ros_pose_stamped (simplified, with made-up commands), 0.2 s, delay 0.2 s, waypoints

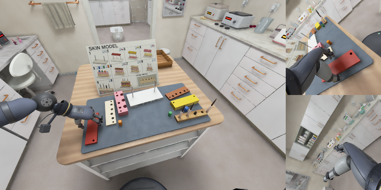R 375 -474 523, 98 -20 0, -20 -97 -11, 96, tips 15 -12 123, 21 106 124, 4 106 125, -13 107 122, -28 104 102. L 418 246 41, 0 0 -100, -17 99 0, 69, tips 15 -4 125, 24 -89 125, 6 -89 125, -10 -40 66, -21 -39 59. Base. Head -3 47. Camera 130 -4 556, 69 -4 -73, -5 -100 0
right_pose: {position: {x: 0.3747, y: -0.4745, z: 0.5230}, orientation: {x: 0.698, y: -0.110, z: 0.707, w: 0.030}}
right_gripper: {position: 0.0960}
right_thumb: {thumb_x: 0.0149, thumb_y: -0.0120, thumb_z: 0.1231}
right_index: {index_x: 0.0211, index_y: 0.1056, index_z: 0.1242}
right_middle: {middle_x: 0.0039, middle_y: 0.1063, middle_z: 0.1253}
right_ring: {ring_x: -0.0125, ring_y: 0.1067, ring_z: 0.1216}
right_little: {little_x: -0.0281, little_y: 0.1044, little_z: 0.1022}
left_pose: {position: {x: 0.4178, y: 0.2459, z: 0.0406}, orientation: {x: -0.084, y: 0.996, z: 0.000, w: 0.001}}
left_gripper: {position: 0.0694}
left_thumb: {thumb_x: 0.0151, thumb_y: -0.0045, thumb_z: 0.1248}
left_index: {index_x: 0.0238, index_y: -0.0890, index_z: 0.1254}
left_middle: {middle_x: 0.0060, middle_y: -0.0887, middle_z: 0.1253}
left_ring: {ring_x: -0.0101, ring_y: -0.0401, ring_z: 0.0659}
left_little: {little_x: -0.0208, little_y: -0.0390, little_z: 0.0594}
base: {forward: 0.0000, left: 0.0000, turn_left: 0.000}
head: {pan: -0.051, tilt: 0.814}

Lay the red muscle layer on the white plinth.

right_pose: {position: {x: 0.3747, y: -0.4753, z: 0.5228}, orientation: {x: 0.698, y: -0.110, z: 0.707, w: 0.030}}
left_pose: {position: {x: 0.4180, y: 0.2467, z: 0.0219}, orientation: {x: -0.085, y: 0.996, z: 0.000, w: -0.001}}
left_thumb: {thumb_x: 0.0152, thumb_y: -0.0049, thumb_z: 0.1243}
left_index: {index_x: 0.0238, index_y: -0.0886, index_z: 0.1256}
left_middle: {middle_x: 0.0060, middle_y: -0.0890, middle_z: 0.1253}
left_ring: {ring_x: -0.0102, ring_y: -0.0402, ring_z: 0.0659}
left_little: {little_x: -0.0204, little_y: -0.0389, little_z: 0.0594}
head: {pan: -0.064, tilt: 0.814}
